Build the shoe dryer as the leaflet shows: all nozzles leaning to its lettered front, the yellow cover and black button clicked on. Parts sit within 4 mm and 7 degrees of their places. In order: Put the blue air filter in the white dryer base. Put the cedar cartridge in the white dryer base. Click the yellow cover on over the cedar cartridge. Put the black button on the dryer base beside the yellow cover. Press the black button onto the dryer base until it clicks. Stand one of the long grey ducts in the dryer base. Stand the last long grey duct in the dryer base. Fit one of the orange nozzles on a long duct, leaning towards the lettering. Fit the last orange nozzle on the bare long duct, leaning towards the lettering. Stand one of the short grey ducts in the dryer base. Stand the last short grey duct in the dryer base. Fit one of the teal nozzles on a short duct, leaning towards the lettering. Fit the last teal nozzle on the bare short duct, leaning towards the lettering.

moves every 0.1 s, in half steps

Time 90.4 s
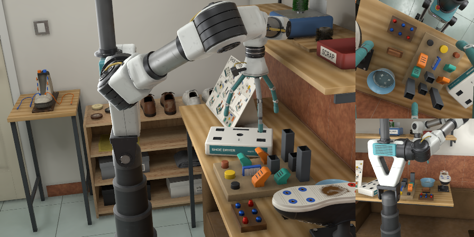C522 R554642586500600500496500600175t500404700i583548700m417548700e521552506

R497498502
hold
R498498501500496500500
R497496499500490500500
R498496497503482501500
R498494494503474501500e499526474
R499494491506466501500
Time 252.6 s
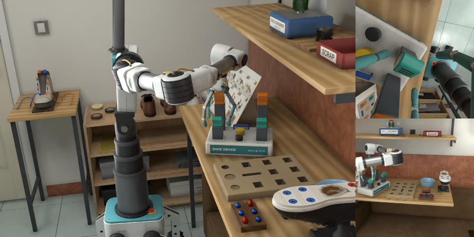C522 R528687689486599503403486521100t500439699i547527699m453527699e493621611

R498490501t500504500
R500474500499498496500t500504500
R496452498498498489500t500504500
R489426495499498484500
R477406494497500485500
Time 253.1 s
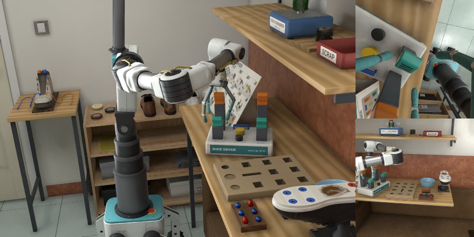C522 R528680688492600502402491520096t500445699i547527699m453527699e492620611

R460392491497502492500
R444386492498504501500e473464492
R435386493
R433394495
R442412496500500500500
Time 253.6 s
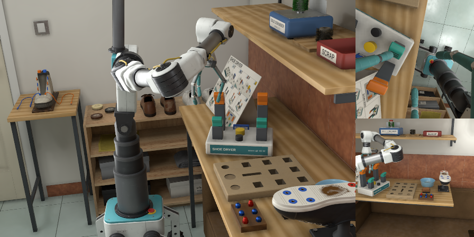C522 R518659686493600502403493522096t500445699i547527699m453527699e487613609

R457436498500498500500
R474460501
hold
hold
R497496502
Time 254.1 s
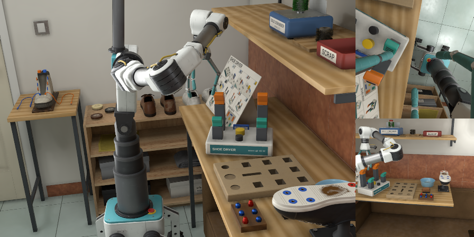C522 R514653686493600502402493521096t500445699i547527699m453527699e486610609

hold
hold
hold
hold
hold
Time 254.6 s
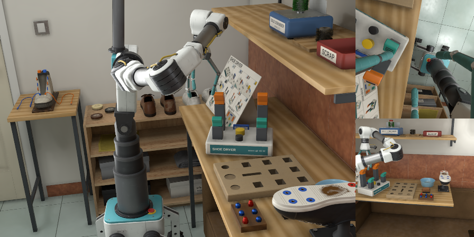C522 R514653686493600502402493521096t500445699i547527699m453527699e486610609

hold
hold
hold
hold
hold
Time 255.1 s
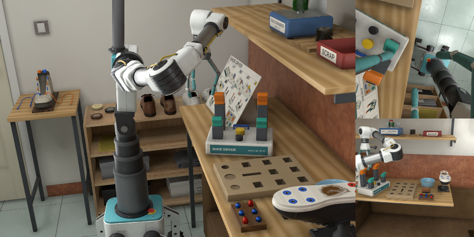C522 R514653686493600502402493521096t500445699i547527699m453527699e486610609

done
